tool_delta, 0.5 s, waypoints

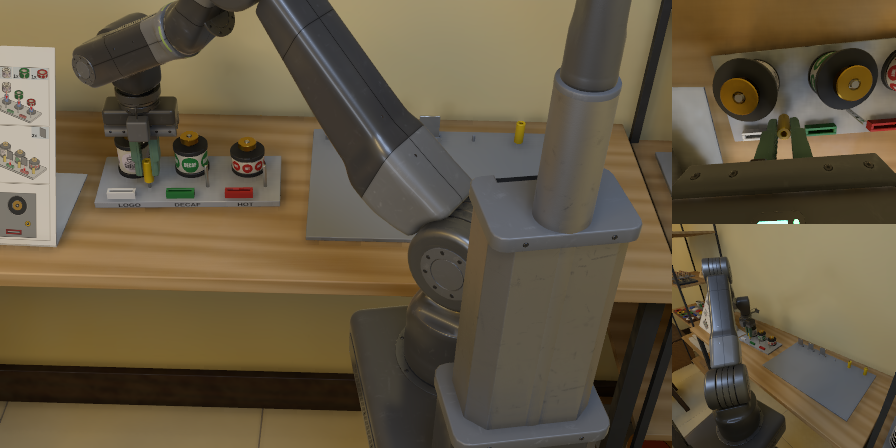R -295 922 1302, 0 100 0, 100 0 3, 15. Base. Camera 975, 1 62 78, 100 -1 0

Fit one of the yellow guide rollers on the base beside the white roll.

R500500514500500501517 B500500500
